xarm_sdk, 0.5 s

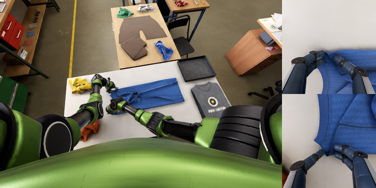R 333 229 20, -1 0 -100, 20 -98 0, 25, tips 0 -20 145, 12 22 146, -12 21 146. L 550 264 20, 0 -1 -100, 11 -99 1, 24, tips 0 22 145, 12 -20 147, -12 -19 146. Base. Head -1 66. Camera 92 0 980, 40 -1 -92, -2 -100 0
right.set_servo_cartesian([333.1, 229.4, 20.1, 180.0, 0.5, 11.4])
right.set_gripper_position(166)
right.move_thumb(0.0, -20.4, 145.4)
right.move_index(11.5, 21.7, 146.5)
right.move_middle(-11.5, 21.0, 146.3)
left.set_servo_cartesian([549.7, 263.7, 19.6, 179.6, 0.2, 6.2])
left.set_gripper_position(163)
left.move_thumb(0.0, 21.8, 145.5)
left.move_index(11.5, -19.6, 146.5)
left.move_middle(-11.5, -19.4, 146.5)
base.move(0.0, 0.0, 0.0)
head.move(-1.3, 66.2)

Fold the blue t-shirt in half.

right.set_servo_cartesian([333.6, 224.1, 17.4, 180.1, 0.5, 11.3])
right.set_gripper_position(54)
right.move_thumb(0.0, -10.9, 145.4)
right.move_index(11.5, 12.9, 146.5)
right.move_middle(-11.5, 13.6, 146.1)
left.set_servo_cartesian([550.0, 259.0, 17.4, 179.9, 0.2, 6.2])
left.set_gripper_position(47)
left.move_thumb(0.0, 12.9, 145.3)
left.move_index(11.5, -10.6, 146.7)
left.move_middle(-11.5, -10.1, 146.5)
